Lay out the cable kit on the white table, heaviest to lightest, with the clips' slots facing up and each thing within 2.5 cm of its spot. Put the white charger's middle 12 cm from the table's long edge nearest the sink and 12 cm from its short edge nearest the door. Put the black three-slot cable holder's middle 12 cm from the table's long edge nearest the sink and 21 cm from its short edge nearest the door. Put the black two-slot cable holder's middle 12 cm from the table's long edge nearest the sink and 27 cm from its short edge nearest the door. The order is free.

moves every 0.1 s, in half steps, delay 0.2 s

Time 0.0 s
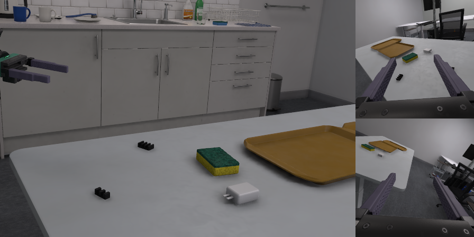C517 R436543296585507552552469420080e346566318 L430554494597507478478509403080e350568441

hold
E510490
E536465
E569432
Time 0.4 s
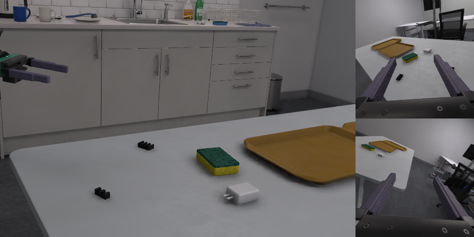C517 R436543296585507552552469420080e346566318 L429554494597507478478509403080e350568441

E595406
E605396
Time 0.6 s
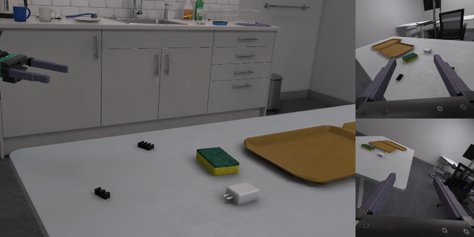C517 R436543296585507552552469420080e346566318 L429554494597507478478509403080e350568441

E594407
E564437
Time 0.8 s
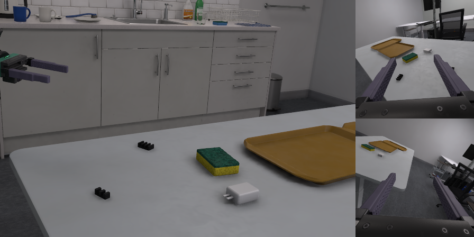C517 R436543296585507552552469420080e346566318 L429554494597507478478509403080e350568441

hold
hold
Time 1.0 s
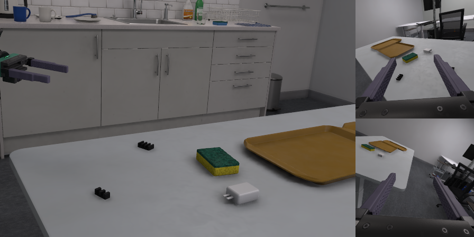C517 R436543296585507552552469420080e346566318 L429554494597507478478509403080e350568441

hold
hold
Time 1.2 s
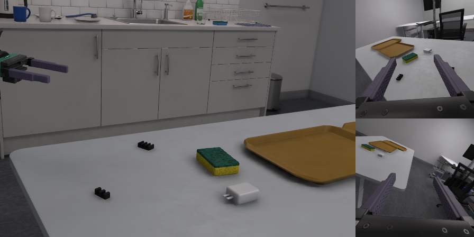C517 R436543296585507552552469420080e346566318 L429554494597507478478509403080e350568441

hold
hold
hold
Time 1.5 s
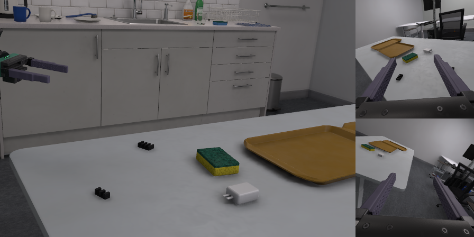C517 R436543296585507552552469420080e346566318 L429554494597507478478509403080e350568441

E493514
E480542
E464576
E451603
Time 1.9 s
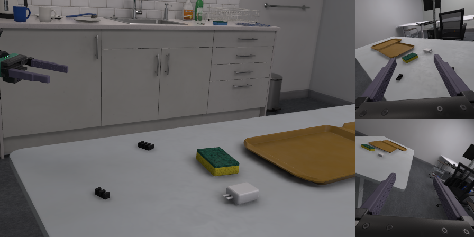C517 R436543296585507552552469420080e346566318 L429554494597507478478509403080e350568441

E446614
E450606
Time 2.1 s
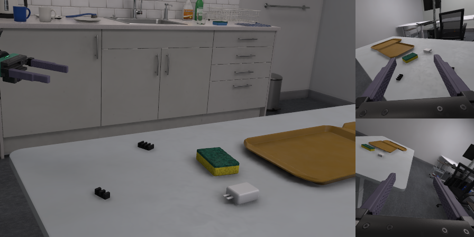C517 R436543296585507552552469420080e346566318 L429554494597507478478509403080e350568441

E463579
hold
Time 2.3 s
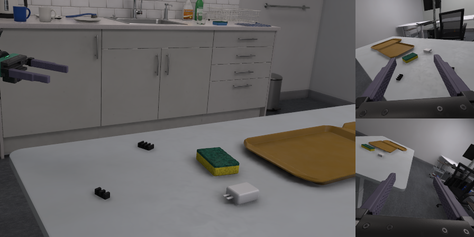C517 R436543296585507552552469420080e346566318 L429554494597507478478509403080e350568441

hold
hold
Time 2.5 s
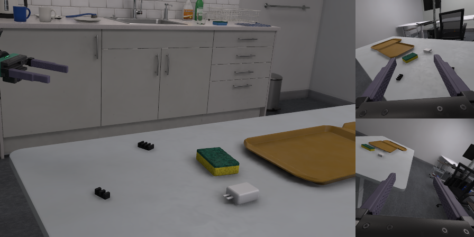C517 R436543296585507552552469420080e346566318 L429554494597507478478509403080e350568441

hold
hold
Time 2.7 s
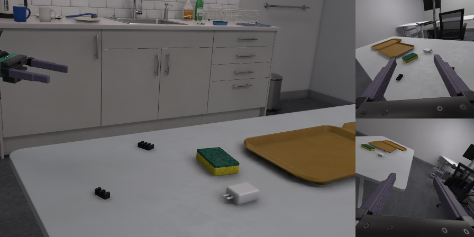C517 R436543296585507552552469420080e346566318 L429554494597507478478509403080e350568441

hold
hold
L513510482500502503500
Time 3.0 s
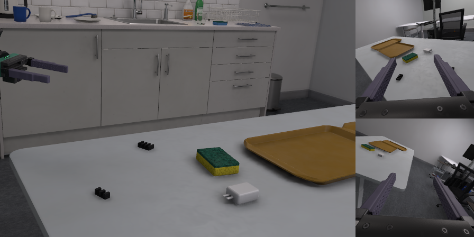C517 R436543296585507552552469420080e346566318 L429554494597507478478509403080e350568441

L527522462501506508460
L539534444501510514500
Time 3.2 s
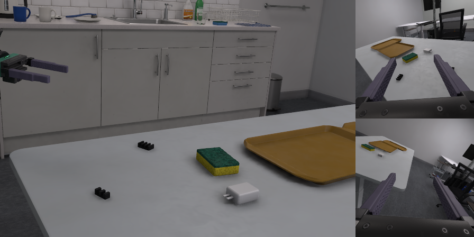C517 R436543296585507552552469420080e346566318 L430554493597508478477509403080e350568440

L548544431503514518500
L553550425503516521500
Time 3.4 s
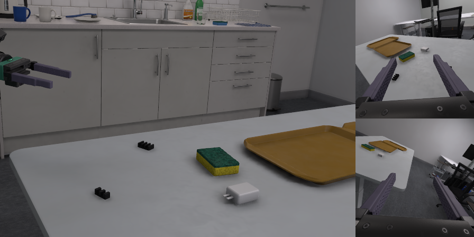C517 R436543296585507552552469420080e346566318 L435558487596513474473508404047e350568438

L553552422505518525500
L552554423506520526500
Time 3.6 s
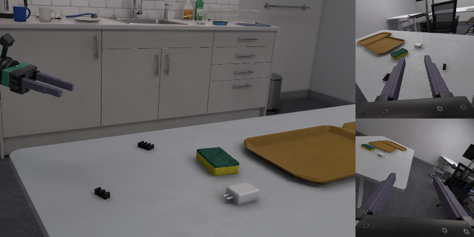C517 R436543296585507552552469420080e346566318 L440563479593520469467507406040e350568437

L551556425506522526500
L551558425508522528500
